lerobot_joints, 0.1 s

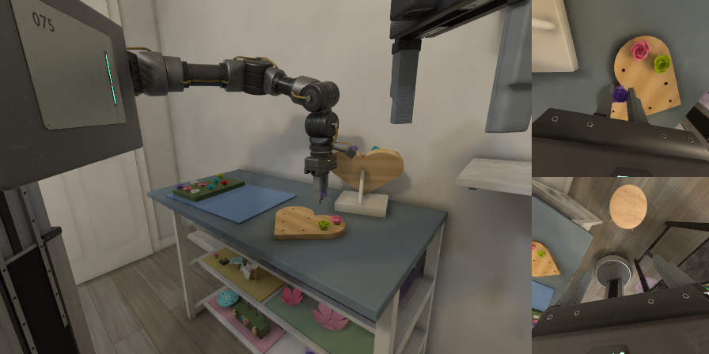R joints 126 21 -125 88 -71 34 152, 574 -235 336, 0 0 -100, 0 -100 0, 110. L joints 91 26 -112 76 -70 7 96, 599 261 91, 0 0 -100, -70 -71 0, 23. Torso joints 769. Camera 411 -453 345, 3 97 -26, 100 -4 -5
{"right_j1.pos": 126.3, "right_j2.pos": 21.5, "right_j3.pos": -125.1, "right_j4.pos": 88.1, "right_j5.pos": -71.1, "right_j6.pos": 34.0, "right_j7.pos": 151.8, "right_grip.pos": 100, "left_j1.pos": 91.5, "left_j2.pos": 25.8, "left_j3.pos": -111.7, "left_j4.pos": 75.6, "left_j5.pos": -70.0, "left_j6.pos": 6.6, "left_j7.pos": 95.9, "left_grip.pos": 21, "t1.pos": 769.1}

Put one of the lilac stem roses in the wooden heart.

{"right_j1.pos": 126.3, "right_j2.pos": 21.4, "right_j3.pos": -125.1, "right_j4.pos": 88.1, "right_j5.pos": -71.2, "right_j6.pos": 34.0, "right_j7.pos": 151.9, "right_grip.pos": 100, "left_j1.pos": 90.1, "left_j2.pos": 22.7, "left_j3.pos": -111.9, "left_j4.pos": 71.0, "left_j5.pos": -69.1, "left_j6.pos": 7.1, "left_j7.pos": 94.8, "left_grip.pos": 20, "t1.pos": 769.1}
